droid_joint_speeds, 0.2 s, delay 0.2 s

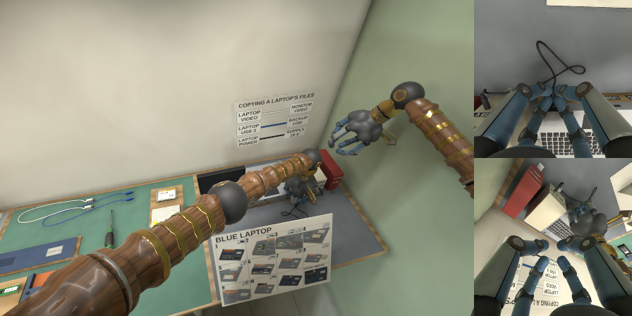R joints 64 67 -75 89 82 -85 -85, 757 -406 339, 21 36 -91, -29 91 30, 30, tips 0 -24 179, 24 0 178, 0 25 179, -25 0 178. L joints -28 58 -55 30 44 -77 21, 680 -278 63, 2 0 -100, -85 53 -1, 13, tips 0 16 179, 15 0 179, -1 -16 179, -16 -1 179. Torso joints 528. Base. Camera 118 -5 952, 68 0 -73, 0 -100 0

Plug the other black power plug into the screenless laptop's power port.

[0.00, 0.00, 0.00, 0.00, 0.00, 0.00, 0.00, 0.85, 0.000, 0.000, 0.000, 0.000, 0.000, 0.000, 0.000, 0.000, 0.000, 0.000, 0.000, 0.000, 0.02, -0.03, -0.01, 0.09, -0.02, -0.03, 0.05, 0.85, 0.000, 0.000, 0.000, 0.000, 0.000, 0.000, 0.012, -0.002, 0.009, -0.009, 0.006, 0.007, 0.000, 0.000, 0.000, 0.00]
